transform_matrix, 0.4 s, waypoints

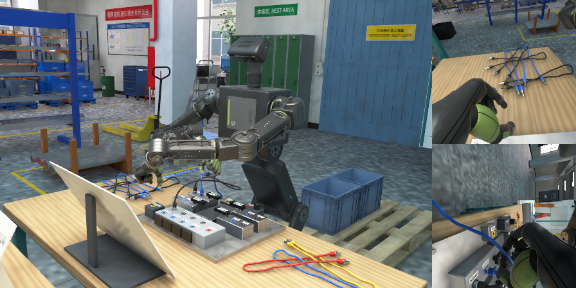R 296 11 115, 55 31 -77, -48 88 1, 0, tips 17 38 106, 20 48 107, 6 45 63, -10 43 56, -22 42 51. L 500 -74 120, -47 -12 -87, -26 97 0, 15, tips 15 -26 124, 15 -69 126, 6 -43 74, -10 -40 66, -22 -38 59. Base. Camera 1358 1113 612, -69 -69 -23, -71 70 3
right matrix: -0.684 -0.477 0.552 0.296 -0.363 0.879 0.309 0.011 -0.632 0.011 -0.775 0.115; gripper: 0.000; thumb: 0.017 0.038 0.106; index: 0.020 0.048 0.107; middle: 0.006 0.045 0.063; ring: -0.010 0.043 0.056; little: -0.022 0.042 0.051
left matrix: -0.844 -0.261 -0.469 0.500 -0.229 0.965 -0.124 -0.074 0.486 0.003 -0.874 0.120; gripper: 0.015; thumb: 0.015 -0.026 0.124; index: 0.015 -0.069 0.126; middle: 0.006 -0.043 0.074; ring: -0.010 -0.040 0.066; little: -0.022 -0.038 0.059
base: 0.000 0.000 0.000

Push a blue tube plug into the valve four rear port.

right matrix: -0.708 -0.491 0.508 0.289 -0.390 0.871 0.299 0.007 -0.589 0.014 -0.808 0.124; thumb: 0.019 0.044 0.103; index: 0.022 0.042 0.103; middle: 0.006 0.044 0.063; ring: -0.011 0.042 0.056; little: -0.021 0.042 0.051
left matrix: -0.843 -0.261 -0.470 0.500 -0.229 0.965 -0.124 -0.074 0.486 0.003 -0.874 0.120; thumb: 0.015 -0.026 0.125; index: 0.016 -0.068 0.126; ring: -0.010 -0.041 0.066; little: -0.021 -0.039 0.058
